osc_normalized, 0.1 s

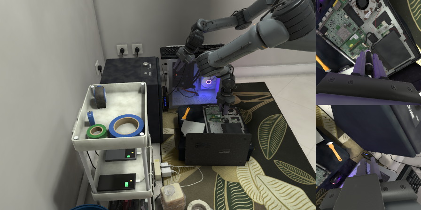R 529 -127 431, 48 11 -87, 86 -21 46, 14. L 219 -60 231, 0 0 -100, -84 54 0, 20. Base. Camera 145 1084 1138, 31 -73 -61, -93 -37 -4

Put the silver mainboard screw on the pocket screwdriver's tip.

[0.000, 0.000, 0.000, 0.000, 0.000, 0.000, 0.71, -0.010, -0.003, 0.002, 0.002, -0.011, 0.333, 1.00, 0.000, 0.000, 0.000]
